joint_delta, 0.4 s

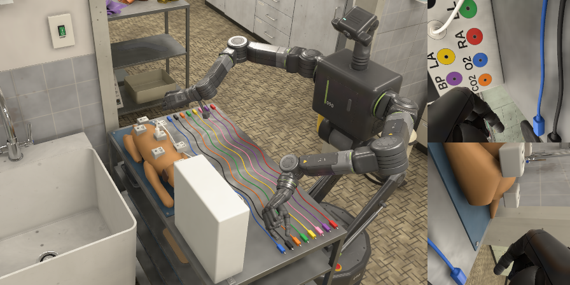R joints 90 65 -95 96 -153 80 -143, 545 -522 68, -9 -71 -69, 98 -17 5, 10, tips 15 29 124, 15 64 125, 7 43 74, -10 40 66, -22 39 60. L joints 105 31 -121 94 32 -79 40, 625 281 68, 22 83 -51, -95 30 7, 10, tips 15 -29 124, 15 -64 126, 7 -43 74, -10 -40 66, -21 -39 60. Torso joints 240. Base. Camera 1389 915 1141, -48 -64 -60, -81 58 4

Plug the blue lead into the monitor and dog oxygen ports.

R469469452487419511481501t500500500i500500500m500500500r500500500l501500500 L451449514416522443575501t500500501i500500500m500500499r500500499l500500499 T501 B500500500
